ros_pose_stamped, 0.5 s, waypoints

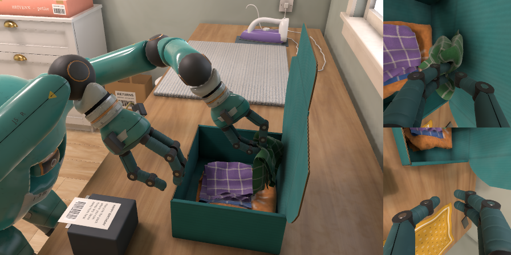R 576 -201 991, 64 1 -77, 77 2 64, 24, tips 0 -21 145, 12 20 147, -12 20 147. L 727 26 931, 65 2 -76, 76 3 65, 0, tips 0 10 145, 12 -2 146, -12 -3 146. Base. Camera 726 -640 1382, -20 83 -53, 97 23 0
right_pose: {position: {x: 0.5762, y: -0.2011, z: 0.9905}, orientation: {x: 0.658, y: 0.672, z: 0.242, w: 0.239}}
right_gripper: {position: 0.0243}
right_thumb: {thumb_x: 0.0000, thumb_y: -0.0215, thumb_z: 0.1454}
right_index: {index_x: 0.0115, index_y: 0.0200, index_z: 0.1466}
right_middle: {middle_x: -0.0115, middle_y: 0.0199, middle_z: 0.1468}
left_pose: {position: {x: 0.7266, y: 0.0261, z: 0.9308}, orientation: {x: 0.649, y: 0.677, z: 0.248, w: 0.243}}
left_gripper: {position: 0.0000}
left_thumb: {thumb_x: 0.0000, thumb_y: 0.0097, thumb_z: 0.1445}
left_index: {index_x: 0.0115, index_y: -0.0018, index_z: 0.1457}
left_middle: {middle_x: -0.0115, middle_y: -0.0027, middle_z: 0.1459}
base: {forward: 0.0000, left: 0.0000, turn_left: 0.000}

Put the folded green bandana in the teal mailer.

right_gripper: {position: 0.0245}
right_thumb: {thumb_x: 0.0000, thumb_y: -0.0213, thumb_z: 0.1454}
right_index: {index_x: 0.0115, index_y: 0.0204, index_z: 0.1468}
right_middle: {middle_x: -0.0115, middle_y: 0.0198, middle_z: 0.1469}
left_pose: {position: {x: 0.7145, y: 0.0255, z: 0.9195}, orientation: {x: 0.650, y: 0.678, z: 0.245, w: 0.241}}
left_thumb: {thumb_x: 0.0000, thumb_y: -0.0192, thumb_z: 0.1259}
left_index: {index_x: 0.0115, index_y: 0.0203, index_z: 0.1322}
left_middle: {middle_x: -0.0115, middle_y: 0.0192, middle_z: 0.1332}
base: {forward: -0.0001, left: 0.0000, turn_left: 0.000}
